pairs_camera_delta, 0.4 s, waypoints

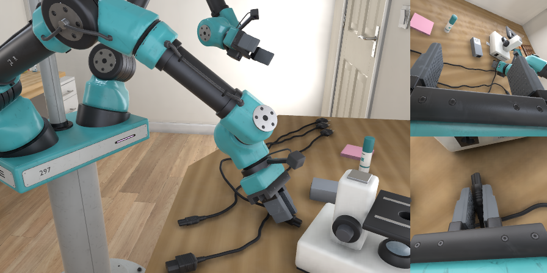R 162 156 719, 50 86 -3, -58 32 -75, 15. L 158 -240 997, 70 47 -54, -53 -16 -83, 94. Camera 441, 0 -92 -38

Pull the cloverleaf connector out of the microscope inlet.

R: position x=+1 y=+0 z=+0 rotation rx=+0.1 ry=+0.0 rz=-0.1 grip=+21 | L: position x=+0 y=+0 z=+0
